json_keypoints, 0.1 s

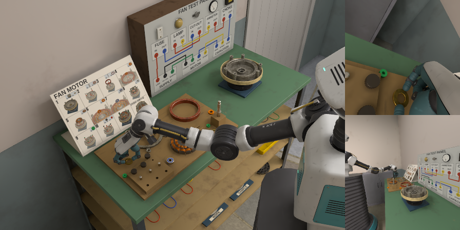R 678 -178 35, 0 0 -100, 79 62 0, 16, tips 17 25 107, 17 66 108, 6 45 65, -10 42 58, -22 41 53. Base. Camera 218 635 1098, 23 -71 -67, -96 -27 -4
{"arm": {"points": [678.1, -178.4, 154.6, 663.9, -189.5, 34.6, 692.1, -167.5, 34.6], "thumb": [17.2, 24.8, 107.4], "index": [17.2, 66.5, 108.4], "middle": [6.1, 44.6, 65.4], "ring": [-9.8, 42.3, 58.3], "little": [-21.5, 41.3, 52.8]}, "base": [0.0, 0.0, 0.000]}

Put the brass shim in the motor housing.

{"arm": {"points": [671.2, -207.4, 196.7, 662.4, -212.9, 76.7, 679.7, -201.9, 76.7], "thumb": [17.2, 35.8, 102.2], "index": [19.2, 54.6, 102.4], "middle": [6.1, 44.5, 64.6], "ring": [-10.1, 42.6, 57.3], "little": [-21.2, 41.3, 52.6]}}
